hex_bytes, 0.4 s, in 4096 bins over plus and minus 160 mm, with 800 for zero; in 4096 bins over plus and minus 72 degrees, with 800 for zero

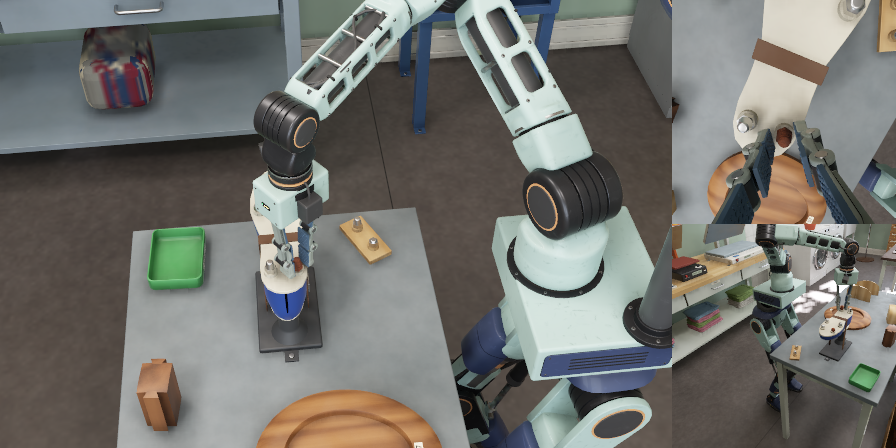R -79 1047 902, 0 100 0, 74 0 67, 25. Base. Camera 1267, -1 73 68, 100 2 0

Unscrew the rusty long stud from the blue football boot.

8008098057F8802D53D19800800800
